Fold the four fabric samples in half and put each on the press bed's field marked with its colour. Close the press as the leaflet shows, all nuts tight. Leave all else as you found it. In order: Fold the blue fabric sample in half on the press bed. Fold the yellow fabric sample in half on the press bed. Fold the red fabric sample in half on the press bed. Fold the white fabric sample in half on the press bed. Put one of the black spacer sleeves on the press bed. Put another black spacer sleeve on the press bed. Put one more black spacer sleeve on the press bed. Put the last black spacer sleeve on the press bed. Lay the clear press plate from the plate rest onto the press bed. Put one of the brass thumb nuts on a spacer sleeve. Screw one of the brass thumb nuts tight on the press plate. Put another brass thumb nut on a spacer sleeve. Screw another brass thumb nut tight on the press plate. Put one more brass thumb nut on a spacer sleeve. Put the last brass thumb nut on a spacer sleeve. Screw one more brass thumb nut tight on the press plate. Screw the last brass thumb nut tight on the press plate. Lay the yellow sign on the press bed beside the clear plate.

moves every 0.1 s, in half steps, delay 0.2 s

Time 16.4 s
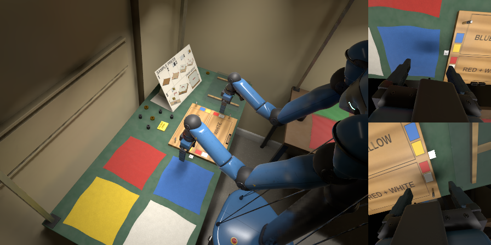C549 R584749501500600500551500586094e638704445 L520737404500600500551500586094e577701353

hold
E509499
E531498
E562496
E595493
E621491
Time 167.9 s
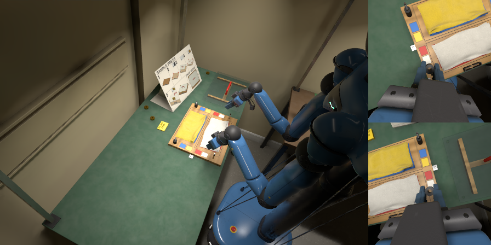C549 R588743499457587523548501588021e665728438 L553743420476591533581501559021e609728345

hold
hold
hold
hold
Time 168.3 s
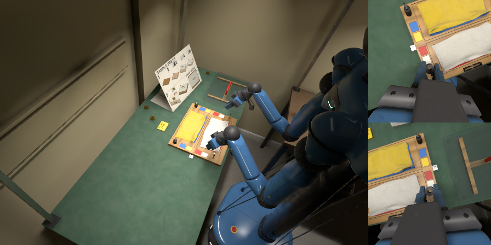C549 R586744499457587523548501588021e664728438 L552744421476592532581500559021e608728346

hold
hold
hold
R513512494 L513512494
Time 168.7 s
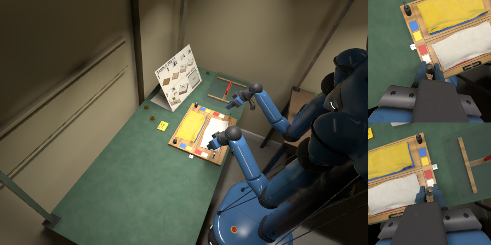C549 R587743499457587523548501588021e665728438 L552744421476592532581500559021e609728346

R530524487 L530524487
R536528486 L536528486
R533526488500498500500 L532526486500498500500
R517516493 L518516491
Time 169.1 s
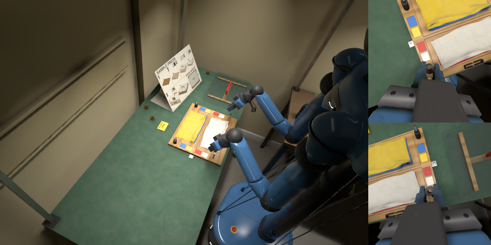C549 R591748497457587523548501588021e670728433 L557748419476592532581500559021e612728340

R504506499
L498502501
hold
hold
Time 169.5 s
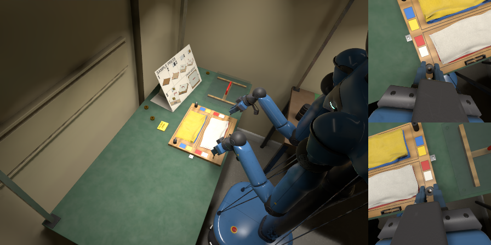C549 R594750496457587522547501588021e672728431 L559751418476592532580500559021e614728337

R502500499 L503500501
R502504499 L503504501
R502508499 L502508499
R502510499 L502510499501500502500
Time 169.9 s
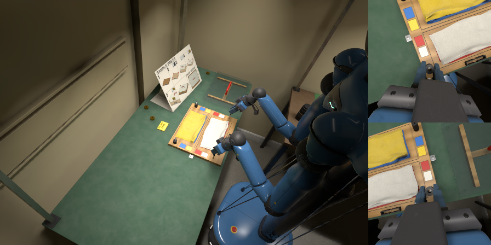C549 R594751496457587522547501588021e672728431 L560751418476592532580500559021e614728337

R500510500 L502510499
R500510500 L502510499
R502510499502502499500 L500510500
R502510499 L500510500
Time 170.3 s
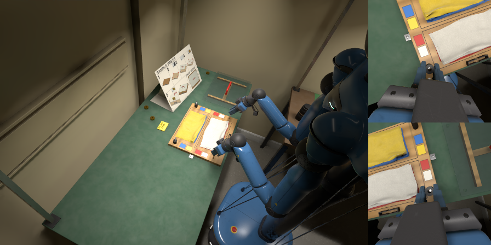C549 R594753496457587522547501588021e673728430 L560754418475591532580501559021e615727336

R499510498500500500500 L500512500
R498510501 L498512501
R500512500 L500512500
R502512499 L501512502
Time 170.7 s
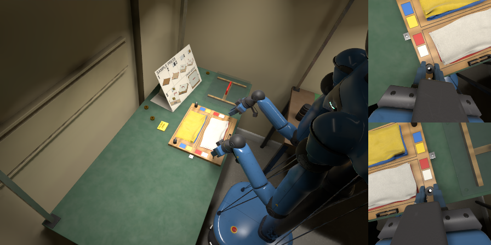C549 R594755496457587523548500588021e674728430 L560756418475591532580501559021e616727335

R500510500 L501510502
R500510500 L500510500
R500510500 L498512501
R500510500 L498512501
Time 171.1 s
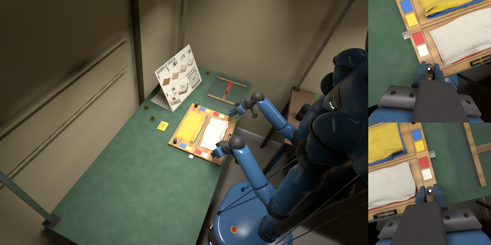C549 R594758496457587523548500588021e674728429 L560759418475591532580501559021e616727334

R498512501 L500514500
R498512501 L500518500
R498498501 L498500501
hold
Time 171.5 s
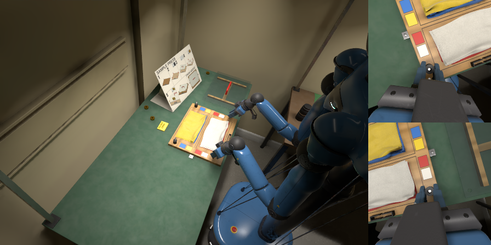C549 R594760496457587523548500588021e675728429 L560759418474591533580501560021e616727334

hold
hold
hold
hold
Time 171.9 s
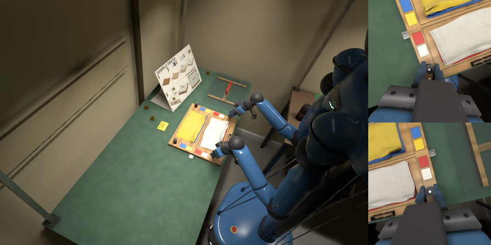C549 R594759496457587523548500588021e674728429 L560759418475591532580501559021e616727334

L501502502
R500502500
R500504500 L501506502
R501508502 L501510502
R501510502 L500514500
R500510500 L500520500499502498500
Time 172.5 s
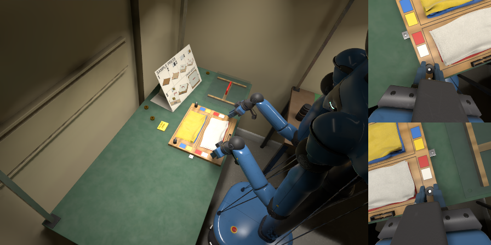C549 R594760496457587523548500588021e675728429 L560759418475591533580501560021e616727334

R498498501 L498500501499500498500
L500500500
hold
hold
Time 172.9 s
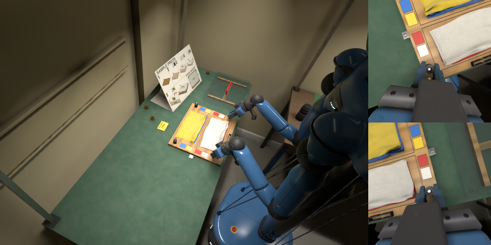C549 R594761496457587523548500588021e675728429 L560759418475591532580501560021e616727334

hold
hold
hold
R500502500 L498500501499502498500
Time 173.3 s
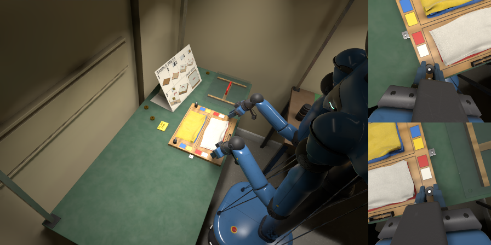C549 R594760496457587523548500588021e675728429 L560759418475591532580501559021e616727334

R502506499498500501500
R502506499 L499504503
R500506500 L499508503
R498508501 L498512501
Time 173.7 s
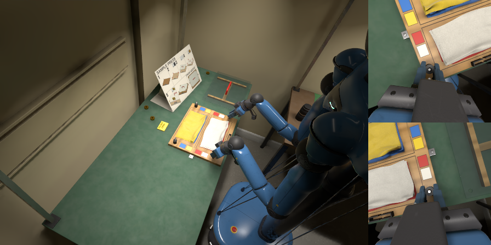C549 R594761496457587523548501588021e675728428 L560759418476592532581500559021e616727335

R498510501 L498512501
R500508500 L499512503
R500508500 L499512503
R500508500 L498512501
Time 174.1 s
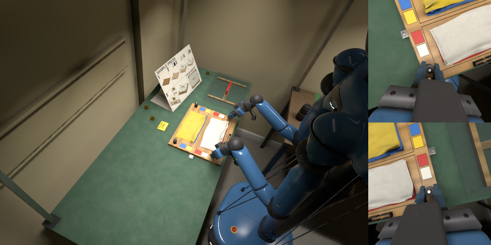C549 R594763496457587523548501588021e675728428 L560761418476592532581500559021e616727334

R500508500 L498512501
R500506500 L499510503
R500506500 L499510503
L498510501
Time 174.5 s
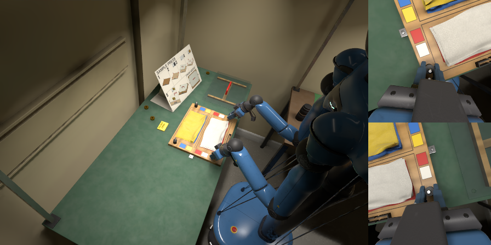C549 R594765496457587523548501588021e675728428 L560764418476592532581500559021e617727334

R498504501 L499508503
L499506503
R500502500
hold
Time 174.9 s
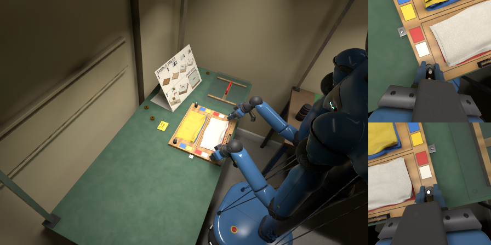C549 R594766496457587523548501588021e675728428 L560766418476592532581500559021e617727333

hold
hold
hold
L500500500
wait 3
R500500500500500500517 L500500500500500500517
